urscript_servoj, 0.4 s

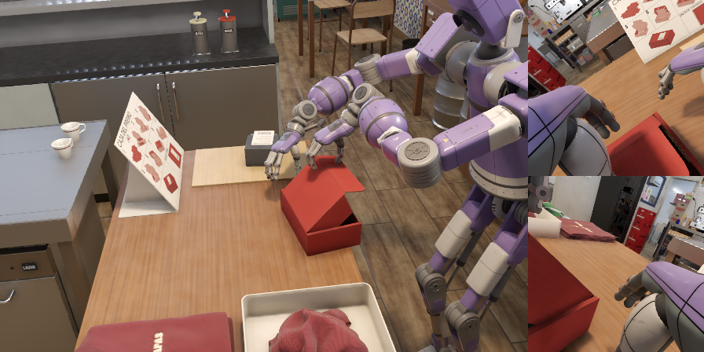R joints 59 62 -58 86 -74 28 155, 540 -257 909, 11 37 -92, 88 40 26, 89, tips 15 -5 124, 22 99 126, 4 98 125, -12 99 122. L joints 86 2 -80 101 26 -102 84, 459 -128 1010, 9 0 -100, -100 3 -9, 64, tips 15 -7 124, 21 -87 125, 4 -86 126, -12 -87 122. Torso joints 485. Base. Camera 930 1112 1764, -19 -84 -52, -96 26 -6
servoj([1.0373, 1.0761, -1.0093, 1.5041, -1.2882, 0.4932, 2.6974]) # right
rq_move(19) # right
set_thumb([0.015, -0.005, 0.124]) # right
set_index([0.022, 0.099, 0.126]) # right
set_middle([0.004, 0.098, 0.125]) # right
set_ring([-0.012, 0.099, 0.122]) # right
servoj([1.5079, 0.0354, -1.3947, 1.7681, 0.4579, -1.7732, 1.4630]) # left
rq_move(84) # left
set_thumb([0.015, -0.007, 0.124]) # left
set_index([0.021, -0.087, 0.125]) # left
set_middle([0.004, -0.086, 0.126]) # left
set_ring([-0.012, -0.087, 0.122]) # left
set_torso([0.485])
set_base([0.000, 0.000, 0.0000])

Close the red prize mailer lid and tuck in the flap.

servoj([1.2565, 0.8829, -1.1099, 1.3098, -1.4535, 0.7793, 2.6384]) # right
rq_move(0) # right
set_thumb([0.015, -0.011, 0.123]) # right
set_index([0.021, 0.104, 0.124]) # right
set_middle([0.004, 0.105, 0.125]) # right
set_ring([-0.012, 0.106, 0.122]) # right
servoj([1.5074, 0.0365, -1.3957, 1.7687, 0.4562, -1.7717, 1.4634]) # left
rq_move(87) # left
set_thumb([0.015, -0.008, 0.124]) # left
set_base([0.000, 0.000, 0.0001])
